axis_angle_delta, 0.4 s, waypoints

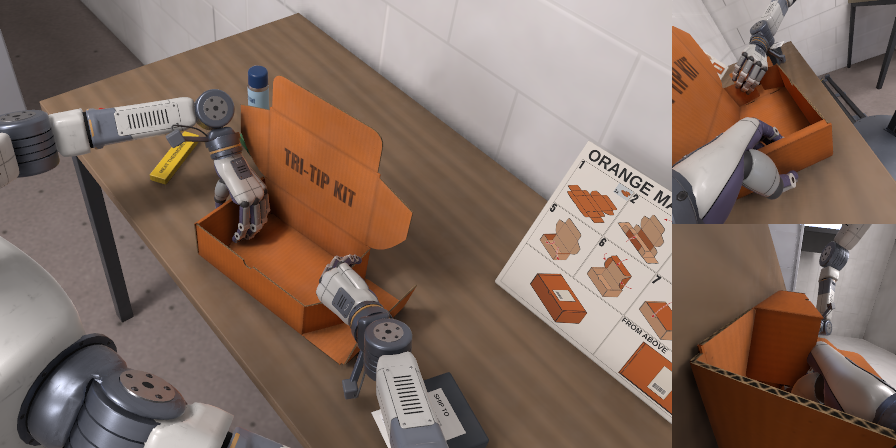R 555 -204 868, 84 22 -50, -14 97 19, 0, tips 9 42 122, 21 52 125, 5 54 124, -13 55 123, -28 50 109. L 546 49 842, -31 -1 -95, 13 99 -5, 28, tips 15 -25 124, 21 -67 125, 4 -68 125, -12 -67 121, -28 -70 109. Base. Camera -109 -531 1798, 60 33 -73, 54 -84 7

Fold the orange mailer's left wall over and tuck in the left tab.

right position: 0.3 0.3 -1.3; rotation: -0.10 -0.98 0.19 2.1; thumb: 1.1 3.8 -2.3; index: -0.2 -2.4 -1.2; middle: 0.0 -1.1 -0.6; ring: 0.1 -0.8 -0.3; little: 0.0 0.0 0.0
left position: -0.3 0.1 0.5; rotation: -0.80 0.54 0.26 9.8; gripper: 1.0; thumb: -0.1 0.0 0.1; index: 0.0 0.9 0.0; middle: 0.0 0.7 0.0; ring: -0.1 0.9 0.0; little: 0.0 0.8 0.0
base: 0.0 0.0 0.0
